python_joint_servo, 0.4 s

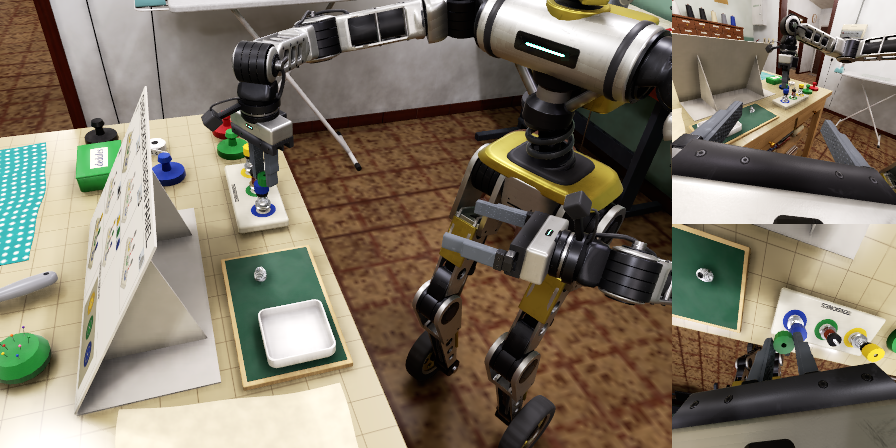R joints 74 39 -64 78 -105 103 31, 528 -248 114, -1 0 -100, 7 -100 0, 27. L joints 12 29 -1 111 -75 68 -64, 434 121 181, 27 -96 -7, -96 -25 -14, 110. Torso joints 448. Base. Camera 973 441 656, -52 -58 -63, -75 66 2
right.servo_j([1.299, 0.677, -1.119, 1.366, -1.835, 1.797, 0.543])
right.gripper.move(0.027)
left.servo_j([0.207, 0.513, -0.023, 1.939, -1.308, 1.184, -1.117])
left.gripper.move(0.110)
torso.move(0.448)
base.move(0.000, 0.000, 0.000)

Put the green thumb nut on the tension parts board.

right.servo_j([1.301, 0.418, -1.189, 1.144, -1.905, 1.706, 0.513])
right.gripper.move(0.017)
